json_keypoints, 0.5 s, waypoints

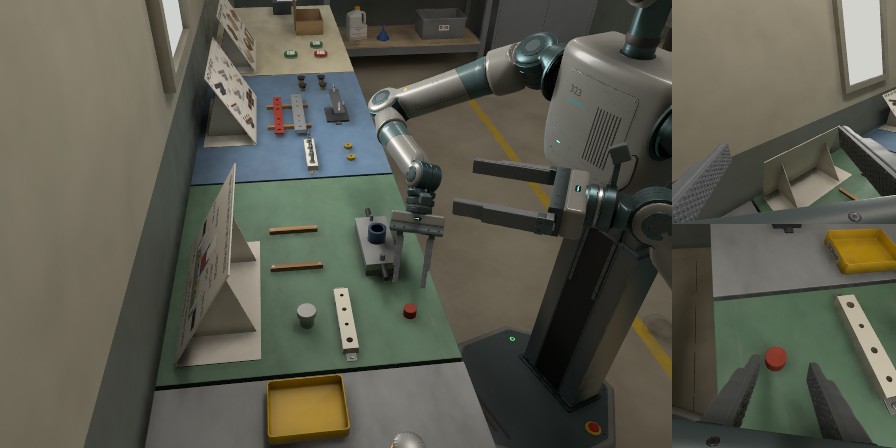R 518 -49 924, 39 53 -75, 80 -60 0, 56. L 586 186 1362, 66 -74 -7, -75 -66 -5, 128. Base. Camera 1071 744 1829, -33 -72 -61, -91 41 0
{"right": {"points": [470.2, -113.0, 1013.6, 487.1, -26.5, 923.8, 547.9, -71.6, 923.8]}, "left": {"points": [506.0, 275.4, 1370.7, 530.5, 137.1, 1358.6, 641.0, 235.3, 1365.7]}, "base": [0.0, 0.0, 0.000]}

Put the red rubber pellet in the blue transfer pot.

{"right": {"points": [473.1, -90.4, 1002.7, 488.3, -3.6, 912.9, 549.9, -47.4, 912.8]}, "left": {"points": [505.5, 275.4, 1371.2, 529.9, 137.0, 1359.0, 640.5, 235.1, 1366.0]}, "base": [0.1, 0.0, 0.000]}
